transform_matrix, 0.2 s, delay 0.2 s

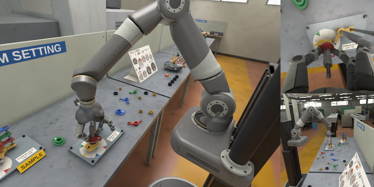R 479 289 948, 0 -3 -100, -11 -99 3, 30, tips 0 -28 175, 30 103 173, 0 25 177, -30 95 176. Base. Camera 37 608 1482, 47 -73 -50, -81 -58 9
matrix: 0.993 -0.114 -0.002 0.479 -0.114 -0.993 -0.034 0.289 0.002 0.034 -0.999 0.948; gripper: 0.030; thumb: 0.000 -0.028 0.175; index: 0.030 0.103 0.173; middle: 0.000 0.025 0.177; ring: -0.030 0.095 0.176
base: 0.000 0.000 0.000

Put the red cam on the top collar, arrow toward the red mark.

matrix: 0.993 -0.114 0.001 0.479 -0.114 -0.993 -0.041 0.289 0.005 0.041 -0.999 0.944; gripper: 0.033; thumb: 0.000 -0.030 0.175; index: 0.030 0.104 0.173; middle: 0.000 0.028 0.177
